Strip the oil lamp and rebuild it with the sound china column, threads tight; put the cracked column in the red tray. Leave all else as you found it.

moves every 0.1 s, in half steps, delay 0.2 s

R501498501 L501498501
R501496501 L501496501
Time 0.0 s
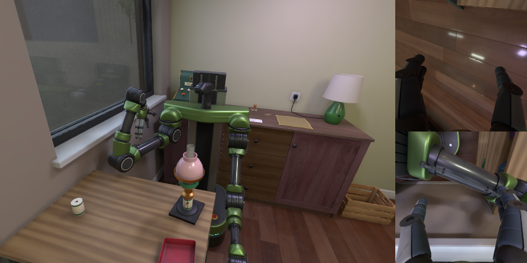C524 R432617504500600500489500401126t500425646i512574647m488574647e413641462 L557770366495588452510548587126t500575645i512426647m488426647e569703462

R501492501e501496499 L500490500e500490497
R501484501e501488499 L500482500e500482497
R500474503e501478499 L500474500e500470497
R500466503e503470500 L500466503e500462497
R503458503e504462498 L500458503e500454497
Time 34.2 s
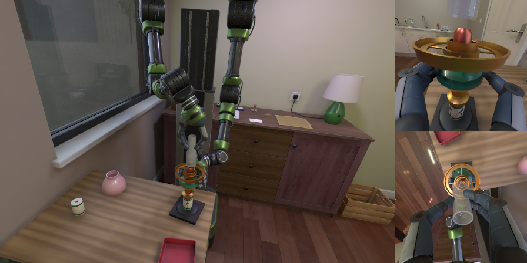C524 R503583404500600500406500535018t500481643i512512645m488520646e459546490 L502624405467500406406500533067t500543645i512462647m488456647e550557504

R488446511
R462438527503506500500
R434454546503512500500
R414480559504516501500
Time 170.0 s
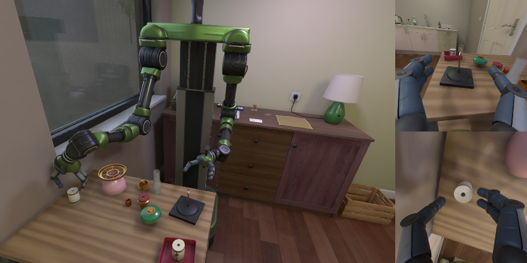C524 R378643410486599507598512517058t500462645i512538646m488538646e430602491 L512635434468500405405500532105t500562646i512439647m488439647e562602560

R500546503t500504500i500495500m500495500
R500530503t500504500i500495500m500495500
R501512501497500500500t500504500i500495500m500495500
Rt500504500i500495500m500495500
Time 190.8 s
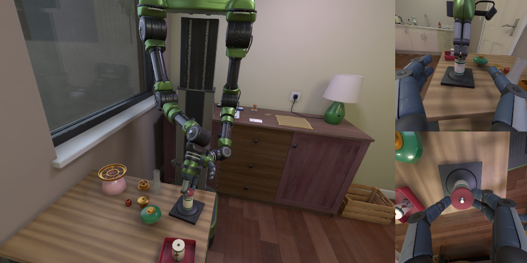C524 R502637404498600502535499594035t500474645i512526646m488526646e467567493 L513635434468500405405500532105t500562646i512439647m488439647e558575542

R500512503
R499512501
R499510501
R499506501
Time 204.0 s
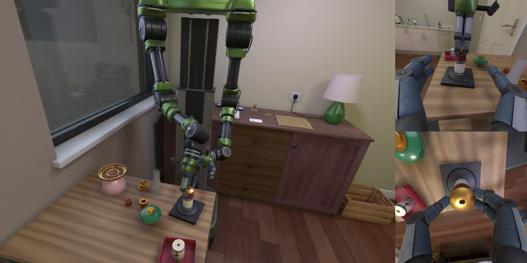C524 R502634404500600502536498593041t500471645i512529646m488530646e466568494 L513635434468500405405500532105t500562646i512439647m488439647e558575542

hold
R500494503
hold
hold
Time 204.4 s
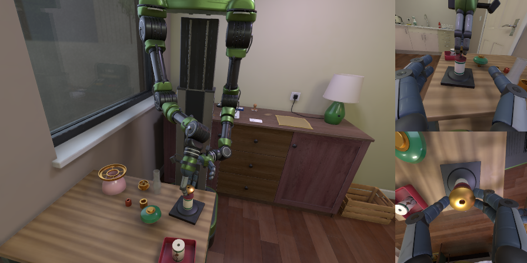C524 R502632404500600502536498593041t500471645i512529646m488530646e466568494 L513635434468500405405500532105t500562646i512439647m488439647e558575542

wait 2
R499500504
R499502504t500511498i500488497
R499506504
R500508503
R500510503
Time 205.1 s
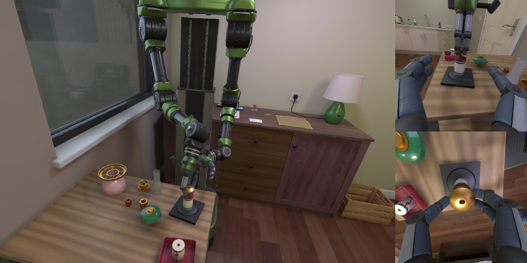C524 R502633404500600502536498593041t500471645i512529646m488529646e466568494 L513635434468500405405500532105t500562646i512439647m488439647e558575542

R499510501
R499510501
R499510501
R499510501
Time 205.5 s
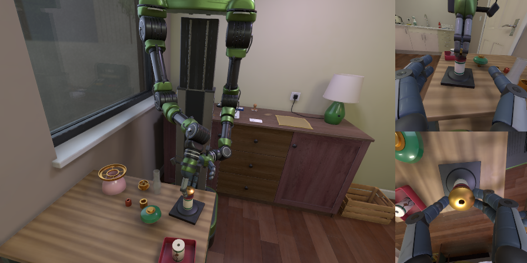C524 R502635404500600502536498593041t500470645i512528646m488529646e466568494 L513635434468500405405500532105t500562646i512439647m488439647e558575542

R499510501
R499510501
R499510501
R499510501
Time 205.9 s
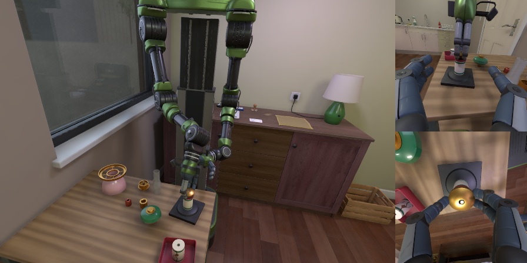C524 R502637404500600502536498593041t500470645i512528646m488529646e466568494 L513635434468500405405500532105t500562646i512439647m488439647e558575542

hold
R499504501
R500500503
hold
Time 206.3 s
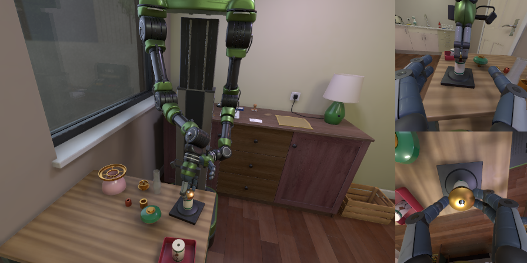C524 R502639404500600502536498593041t500470645i512528646m488529646e466567494 L513635434468500405405500532105t500562646i512439647m488439647e558575542

hold
hold
R499500501t500510498i500492498m500492498 L497520497506500497500t500496500i500503500m500504500
R499494501t500503500i500497500m500497500 L494542492513500495500t500489500i500511500m500511500
R499472501t500499500i500501500m500501500 L491564483520500493500t500489500m500512500
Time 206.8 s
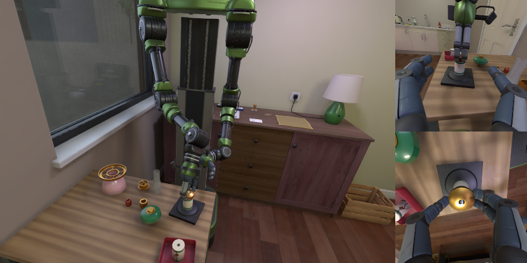C524 R502639404500600502536499593041t500470645i512528646m488529646e466567494 L513635434468500405405500532105t500562646i512439647m488439647e558575542

R496444502t500498500i500502500m500502500 L489572474522500493500t500489500i500511500m500512500
R485414502500502500500t500497500i500503500m500503500 L482562454520500493500t500489500i500511500m500512500
R466404504501506499500t500496500i500504500m500504500 L476544437514500494500t500496500i500502500m500503500
R432432506504514498500t500492500i500508500m500508500 L471522425t500482498i500513499m500513499
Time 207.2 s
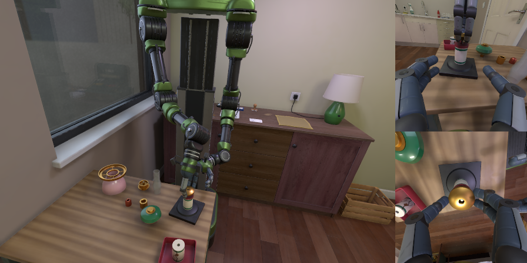C524 R501631404500600501536499593045t500468646i512530646m488531646e465568495 L511648429468514406405500532077t500548646i512453647m488454647e557577533

R401476508504520498500 L469508421t500496500i500504500m500503500
R386524507504524498500 L471502425i500504500
R387554508501522499500i500503500 L474500433
R394572507501522499500 L480498444
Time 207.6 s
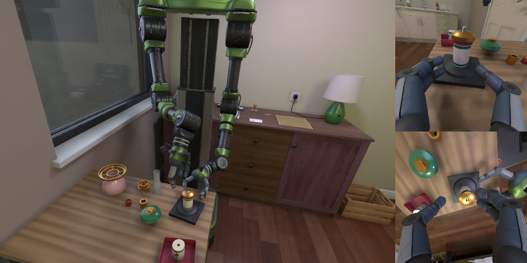C524 R489623405501600503544497590059t500461646i512537646m488538646e461570497 L506651417468517407405500532060t500538645i512460647m488461646e555578522

R398578508501520499500 L485498457
R401580508503520500500 L492498474
R406578509503520500500
R418568507501518499500
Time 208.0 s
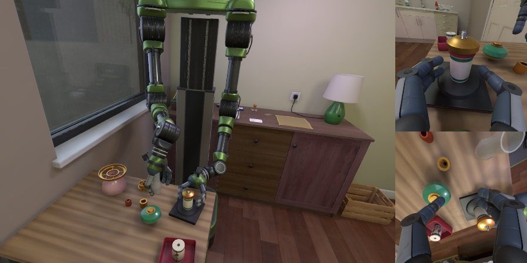C524 R467638406503600505557494582061t500460646i512539646m488539646e453573501 L503652406468517407405501532064t500541646i512460647m488460647e551578509

R432554506501514499500
R459532503500508500500 L500498503
hold
hold
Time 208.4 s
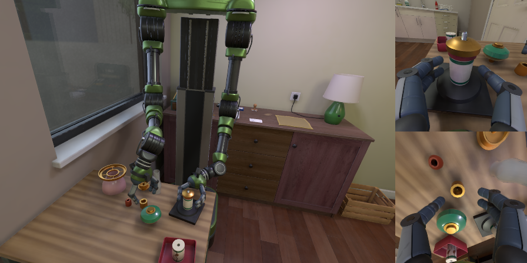C524 R454649406505600506564492576061t500460646i512539646m488539646e449573500 L502651406468517407405501532064t500541646i512460647m488460647e551578509

hold
R500498503
hold
R500508503t500505500i500495500m500495500
R500526500
